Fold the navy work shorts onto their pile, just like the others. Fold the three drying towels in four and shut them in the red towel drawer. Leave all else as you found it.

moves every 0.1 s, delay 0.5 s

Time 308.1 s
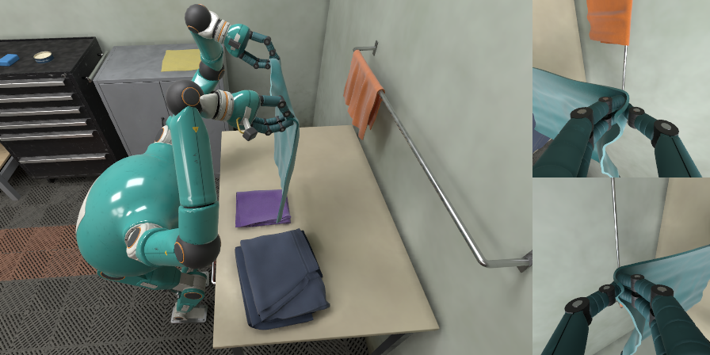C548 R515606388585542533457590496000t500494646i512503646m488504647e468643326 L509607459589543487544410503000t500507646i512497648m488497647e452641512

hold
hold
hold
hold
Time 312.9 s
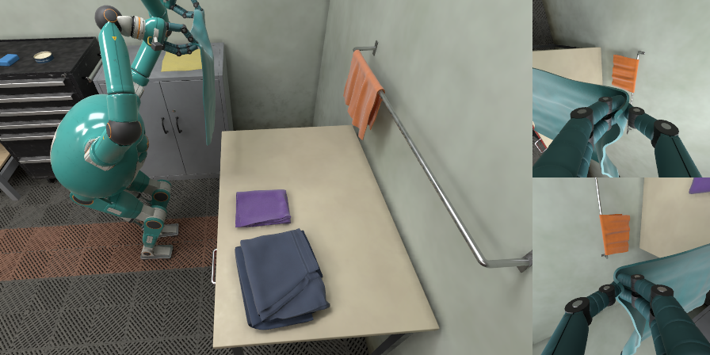C548 R444606486584542533457590496000t500494646i512503646m488504647e397643423 L438607557589543487544410504000t500507646i512497648m488497647e381641609

hold
hold
hold
hold
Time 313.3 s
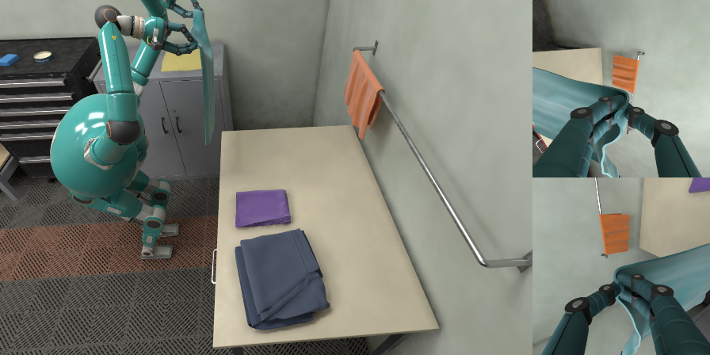C548 R444606485584542533457590496000t500494646i512503646m488504647e397643424 L438607557589543487544410503000t500507646i512497648m488497647e380641609

hold
hold
hold
hold
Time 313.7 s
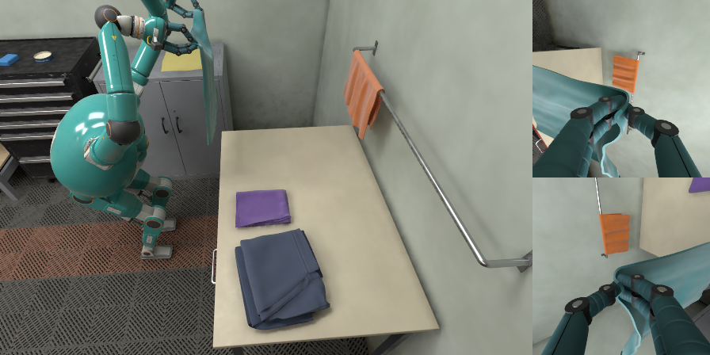C548 R444606486584542533457590496000t500494646i512503646m488504647e397643424 L438607557589543487544410503000t500507646i512497648m488497647e380641609

hold
hold
hold
hold
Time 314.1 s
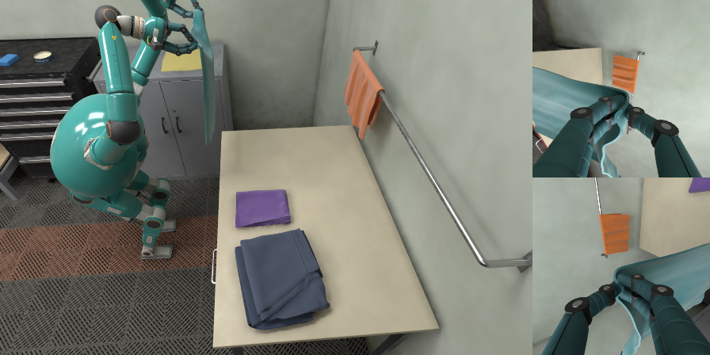C548 R444606486584542533457590496000t500494646i512503646m488504647e397643424 L438607557589543487544410503000t500507646i512497648m488497647e380641609

hold
hold
hold
hold
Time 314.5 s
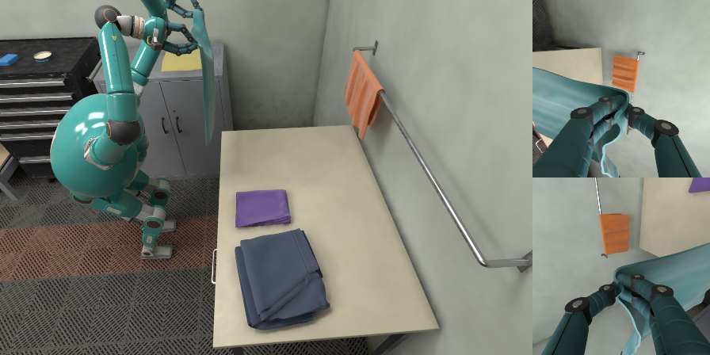C548 R444606486584542533457590496000t500494646i512503646m488504647e397643424 L438607557589543487544410503000t500507646i512497648m488497647e380641609

hold
hold
hold
hold
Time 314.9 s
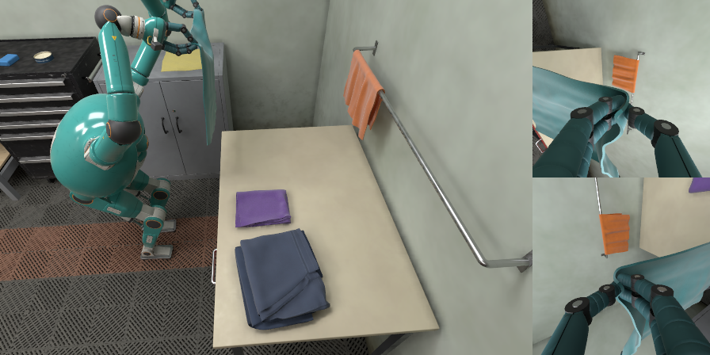C548 R444606486584542533457590496000t500494646i512503646m488504647e397643424 L438607557589543487544410503000t500507646i512497648m488497647e380641609

hold
hold
hold
hold
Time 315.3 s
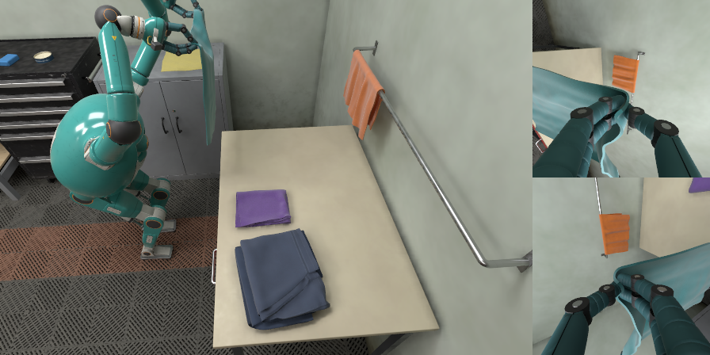C548 R444606486584542533457590496000t500494646i512503646m488504647e397643424 L438607557589543487544410503000t500507646i512497648m488497647e380641609

R503506500500500501500 L503505501500500501500
R506513500500500502500 L506511502500500502500
R509520500500500503500 L509518502500500503500
R510525500500500504500 L510522503499500504500
R510527500499500504500 L511524503499500504500
R510528501499500504500 L511525503499500504500
